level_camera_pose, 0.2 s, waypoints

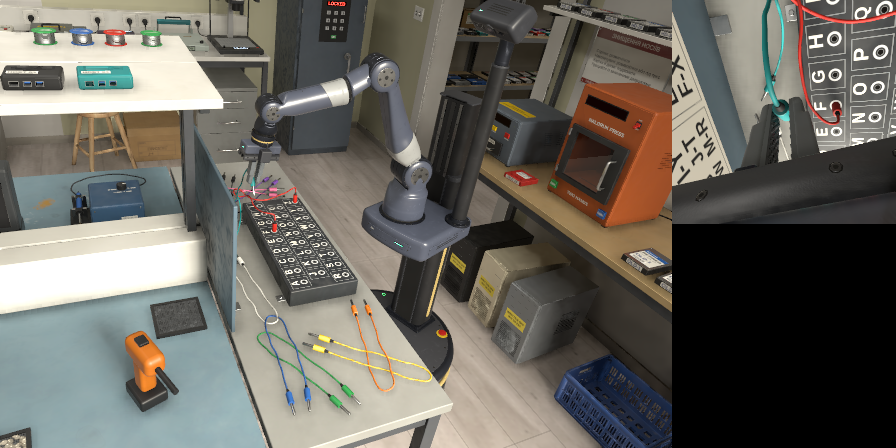R -164 720 1391, -17 99 -2, 84 15 53, 12. Base. Camera 924, 6 52 85, 99 -12 0
R459680598483599498584515553012 B500500500

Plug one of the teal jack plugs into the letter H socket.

R461680600474596511582516556000
